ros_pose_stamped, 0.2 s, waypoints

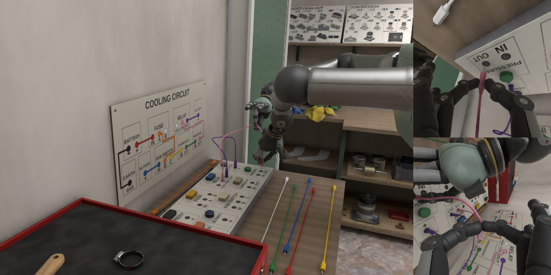R 575 -205 220, 10 91 -41, 6 41 91, 0, tips 0 -9 128, 23 78 145, 0 5 131, -23 78 145. L 537 -200 79, 30 -42 -86, 72 69 -9, 4, tips 0 11 144, 23 -79 145, 0 -10 146, -23 -77 145. Base. Camera 381 1023 544, 29 -91 -29, -95 -30 1
right_pose: {position: {x: 0.5746, y: -0.2049, z: 0.2200}, orientation: {x: 0.051, y: 0.839, z: 0.541, w: 0.028}}
right_gripper: {position: 0.0000}
right_thumb: {thumb_x: 0.0000, thumb_y: -0.0093, thumb_z: 0.1283}
right_index: {index_x: 0.0230, index_y: 0.0780, index_z: 0.1453}
right_middle: {middle_x: 0.0000, middle_y: 0.0052, middle_z: 0.1311}
right_ring: {ring_x: -0.0230, ring_y: 0.0778, ring_z: 0.1449}
left_pose: {position: {x: 0.5371, y: -0.2003, z: 0.0790}, orientation: {x: 0.366, y: 0.891, z: -0.144, w: 0.225}}
left_gripper: {position: 0.0035}
left_thumb: {thumb_x: 0.0000, thumb_y: 0.0114, thumb_z: 0.1438}
left_index: {index_x: 0.0230, index_y: -0.0792, index_z: 0.1449}
left_middle: {middle_x: 0.0000, middle_y: -0.0098, middle_z: 0.1457}
left_ring: {ring_x: -0.0230, ring_y: -0.0773, ring_z: 0.1449}
base: {forward: 0.0000, left: 0.0000, turn_left: 0.000}

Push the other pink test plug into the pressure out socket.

right_pose: {position: {x: 0.5758, y: -0.2060, z: 0.2168}, orientation: {x: 0.051, y: 0.842, z: 0.537, w: 0.029}}
right_thumb: {thumb_x: 0.0000, thumb_y: -0.0028, thumb_z: 0.1247}
right_index: {index_x: 0.0230, index_y: 0.0787, index_z: 0.1450}
right_middle: {middle_x: 0.0000, middle_y: -0.0063, middle_z: 0.1226}
right_ring: {ring_x: -0.0230, ring_y: 0.0775, ring_z: 0.1451}
left_pose: {position: {x: 0.5382, y: -0.1991, z: 0.0770}, orientation: {x: 0.366, y: 0.892, z: -0.144, w: 0.225}}
left_gripper: {position: 0.0000}
left_thumb: {thumb_x: 0.0000, thumb_y: -0.0120, thumb_z: 0.1313}
left_index: {index_x: 0.0230, index_y: -0.0791, index_z: 0.1450}
left_middle: {middle_x: 0.0000, middle_y: 0.0252, middle_z: 0.1227}
left_ring: {ring_x: -0.0230, ring_y: -0.0774, ring_z: 0.1448}
